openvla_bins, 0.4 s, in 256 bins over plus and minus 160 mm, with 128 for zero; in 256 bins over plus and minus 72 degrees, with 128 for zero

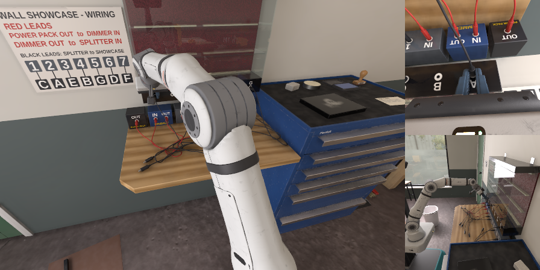R -203 -168 762, -15 23 96, -97 13 -19, 12. Base. Camera 480, 0 -81 -59

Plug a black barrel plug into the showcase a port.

128 128 128 128 128 128 62 128 128 128
